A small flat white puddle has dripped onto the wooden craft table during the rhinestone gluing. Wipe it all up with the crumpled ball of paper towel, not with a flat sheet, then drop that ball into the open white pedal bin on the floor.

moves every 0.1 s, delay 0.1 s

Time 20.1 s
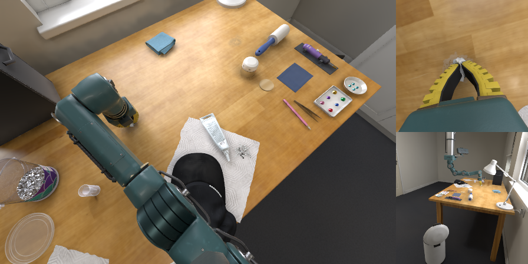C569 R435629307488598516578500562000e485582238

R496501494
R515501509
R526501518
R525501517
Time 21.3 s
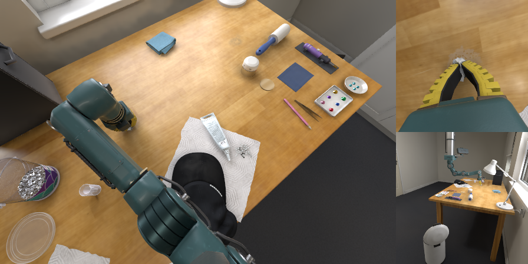C569 R436629306488598516578500562000e485584236

R507501502e504499502
R487501488e496498494
R476501479e490499489
R478501481e490501490
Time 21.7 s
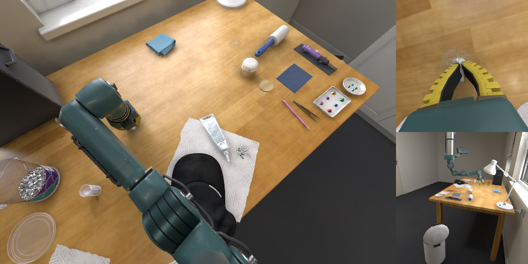C569 R436630305488598516578500562000e487585237

R496501494e498502497
R515501509e507502505
R526501517e512502509
R524501516e511502508
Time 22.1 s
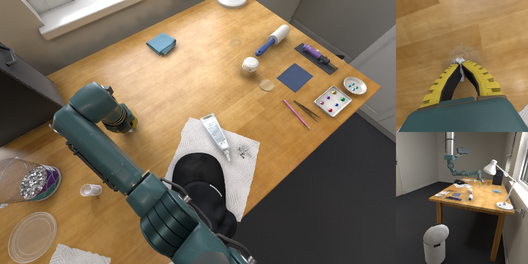C569 R437630305488598516578500562000e486585235

R507501503e504502502
R488501489e496501495
R477501480e490500490
R478501480e491500491
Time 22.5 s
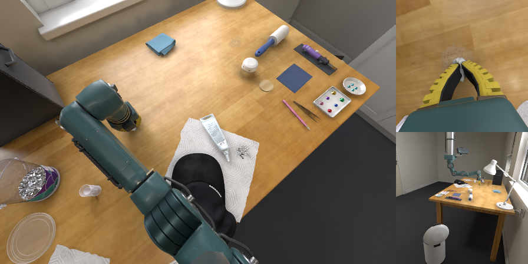C569 R437630304488598516578500562000e488586236

R496501494e498501497
R514501508e506502503
R524501516e511503508
R522501515e510502508
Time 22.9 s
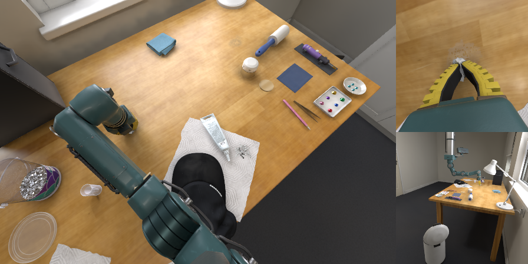C569 R437630303488598516578500562000e487586234

R507501503
R490501490
R481501482
R481501483
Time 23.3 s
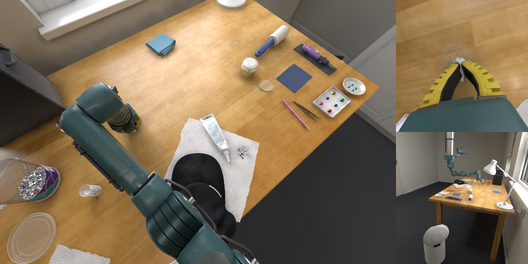C569 R438630303488598516578500562000e488587234

R496501495
R512501507
R521501514
R522501514
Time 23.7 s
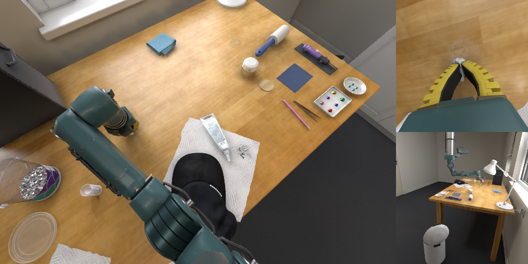C569 R438630302488598516578500562000e488588233

R514501509
hold
R502501501
hold
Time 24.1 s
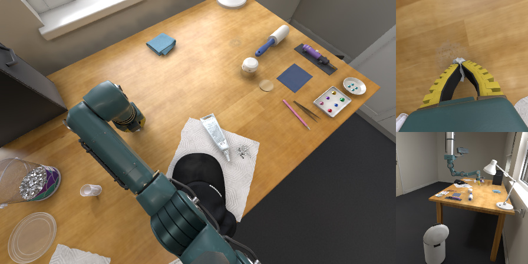C569 R442630305488598516578500562000e490588235

hold
R493501495
R485501488
R475501482
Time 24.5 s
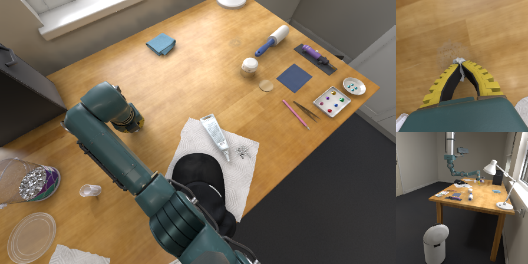C569 R440630303488598516578500562000e490588234

R474501482
R493501497
R517501515
R530501526
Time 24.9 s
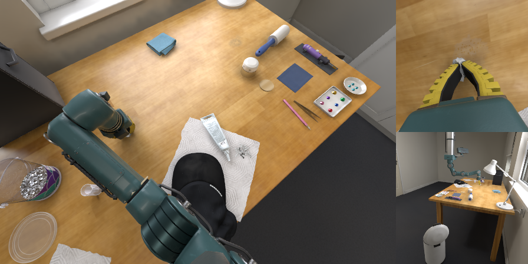C569 R435630300488598516578500562000e487587232

R528501525
R505501507
R481501488
R466501477
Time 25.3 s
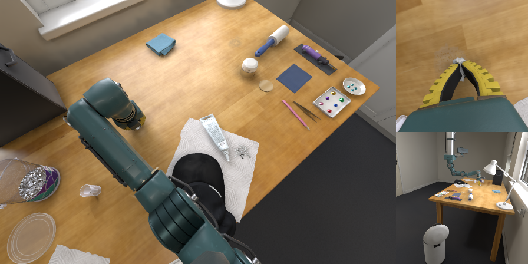C569 R441630306488598516578500562000e489587236

R468501479
R493501498
R520501518
R535501530
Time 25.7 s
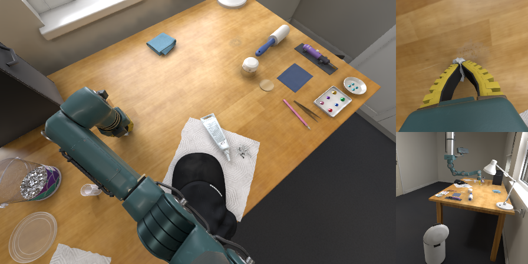C569 R433630301488598516578500562000e485586234

R533501528
R506501508
R479501486
R463501474
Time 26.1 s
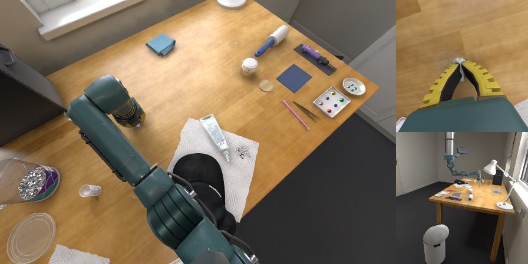C569 R440630308488598516578500562000e488586238

R465501476
R492501497
R519501518
R535501530
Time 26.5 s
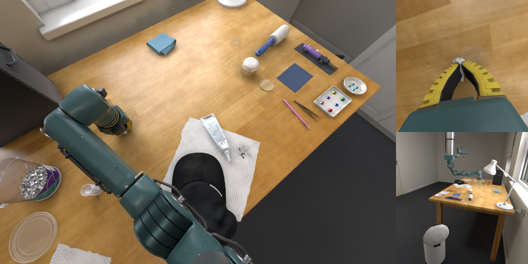C569 R432630303488598516578500562000e484585235

R533501528
R507501508
R479501486
R462501474
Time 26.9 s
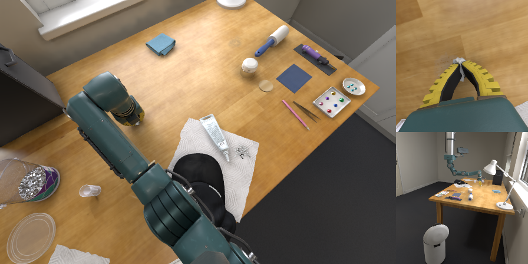C569 R439630310488598516578500562000e487584239

R465501476
R491501496
R519501517
R535501530
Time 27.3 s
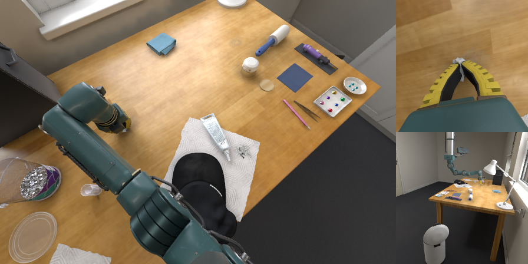C569 R431630305488598516578500562000e483583236

R533501528
R507501508
R479501486
R463501474
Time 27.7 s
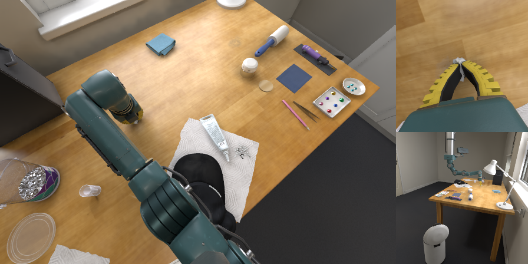C569 R438630311488598516578500562000e486583241

R465501476
R491501496
R519501518
R535501530
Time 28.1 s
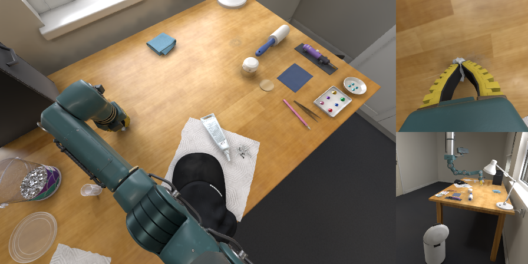C569 R429630306488598516578500562000e481582238

R533501528
R507501508
R479501487
R463501474
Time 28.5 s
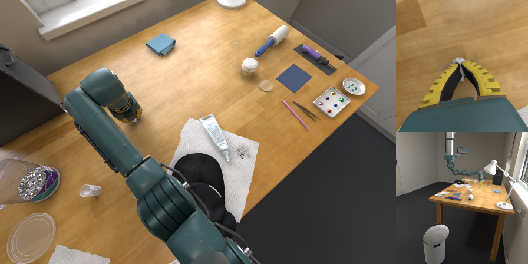C569 R436630313488598516578500562000e485581242

R465501475
R491501496
R519501518
R535501530
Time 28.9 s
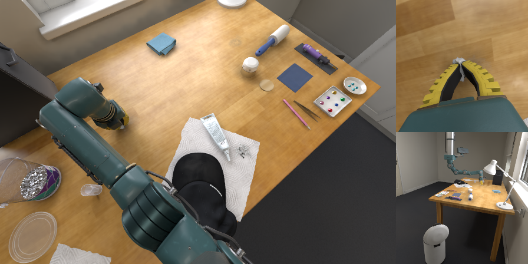C569 R428630308488598516578500562000e480580239

R533501528
R507501508
R479501487
R463501475
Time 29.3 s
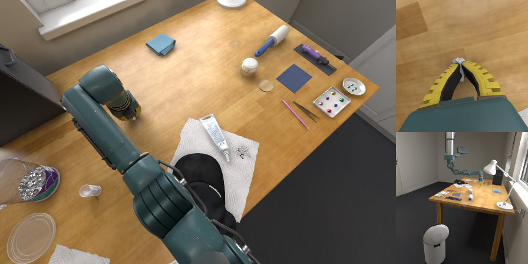C569 R435630315488598516578500562000e484579243

R465501476
R492501496
R519501517
R534501529
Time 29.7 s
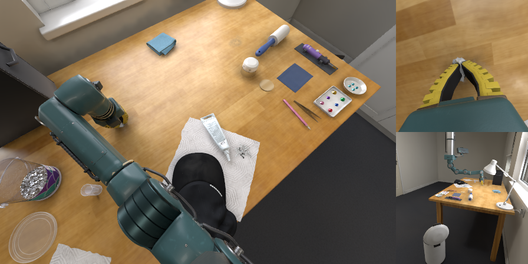C569 R427630309488598516578500562000e479578240

R534499529
R522487518
R512473507
R513462502502500502500
